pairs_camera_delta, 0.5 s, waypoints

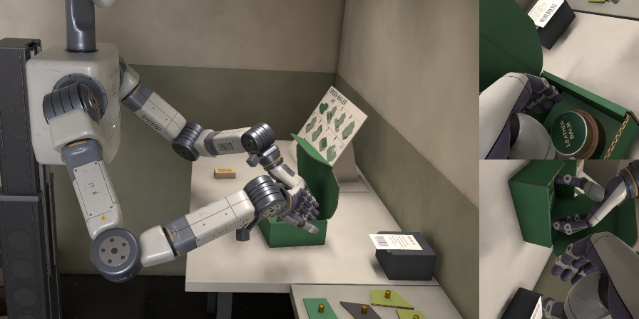R 172 157 1364, 77 53 36, -19 -35 92, 29, tips 15 25 124, 21 69 125, 4 69 125, -12 70 121, -28 72 109. L 134 148 1553, -5 94 34, -95 -16 28, 75, tips 15 -2 124, 21 -92 125, 4 -92 125, -12 -92 121, -27 -92 108. Base. Camera 745, 5 -94 -35

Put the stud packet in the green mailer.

R: position x=+0 y=+0 z=+0 grip=-1 thumb thumb_x=+0 thumb_y=-1 thumb_z=-1 index index_x=+0 index_y=+0 index_z=+0 little little_x=+0 little_y=+1 little_z=+0 | L: position x=-29 y=-70 z=+66 rotation rx=-0.8 ry=+19.2 rz=+7.4 grip=+1 thumb thumb_x=+0 thumb_y=+0 thumb_z=+0 index index_x=+0 index_y=+0 index_z=+0 middle middle_x=+0 middle_y=+0 middle_z=+0 ring ring_x=+0 ring_y=+0 ring_z=+0 little little_x=+0 little_y=-2 little_z=+0 | base forward=+0 left=+0 turn_left=+0.0
